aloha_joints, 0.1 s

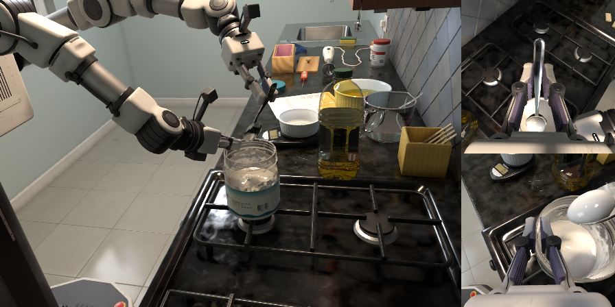R joints 114 -14 71 102 -44 51, 748 36 180, 44 75 -50, 86 -50 0, 5. L joints 112 -13 33 56 -44 111, 842 -39 329, 50 -65 -57, -80 -60 0, 12. Torso joints 782. Camera 945 -688 567, -24 84 -48, 97 22 -9
[1.947, -0.224, 0.568, 0.980, -0.774, 1.936, 0.12, 1.984, -0.243, 1.234, 1.779, -0.763, 0.892, 0.06, 0.782]

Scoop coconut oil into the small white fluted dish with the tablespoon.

[1.949, -0.219, 0.567, 0.967, -0.776, 1.949, 0.00, 1.982, -0.244, 1.232, 1.778, -0.760, 0.890, 0.00, 0.782]
